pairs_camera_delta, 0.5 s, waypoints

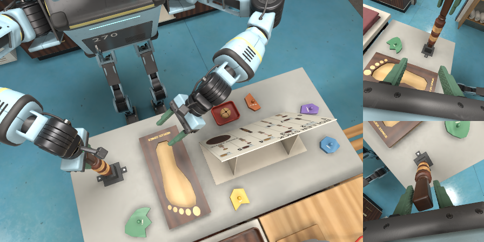R -285 113 772, 0 36 93, 2 93 -36, 41. L -47 35 792, -66 59 46, -49 -81 33, 66. Base. Camera 1052, 0 -37 -93

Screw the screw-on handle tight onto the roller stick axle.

R: position x=+0 y=+0 z=+0 rotation rx=+0.0 ry=-5.3 rz=-12.9 grip=+1 | L: position x=+0 y=+0 z=+0 rotation rx=+0.0 ry=+0.0 rz=+0.0 | base forward=+0 left=+0 turn_left=+0.0
